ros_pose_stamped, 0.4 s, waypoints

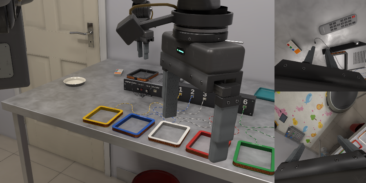R 340 -488 260, 0 0 -100, 0 100 0, 110. L 645 409 116, 6 1 -100, 23 -97 1, 35. Base. Camera 149 -772 444, 34 86 -37, 93 -36 1
right_pose: {position: {x: 0.3396, y: -0.4875, z: 0.2601}, orientation: {x: 0.002, y: -1.000, z: -0.001, w: 0.001}}
right_gripper: {position: 0.1100}
left_pose: {position: {x: 0.6448, y: 0.4091, z: 0.1156}, orientation: {x: -0.993, y: -0.116, z: -0.030, w: 0.001}}
left_gripper: {position: 0.0346}
base: {forward: 0.0000, left: 0.0000, turn_left: 0.000}

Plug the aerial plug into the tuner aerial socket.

right_pose: {position: {x: 0.3403, y: -0.4857, z: 0.2601}, orientation: {x: 0.000, y: -1.000, z: 0.000, w: 0.000}}
left_pose: {position: {x: 0.6550, y: 0.4351, z: 0.0596}, orientation: {x: -0.943, y: -0.331, z: -0.032, w: 0.012}}
base: {forward: 0.0003, left: 0.0000, turn_left: -0.001}
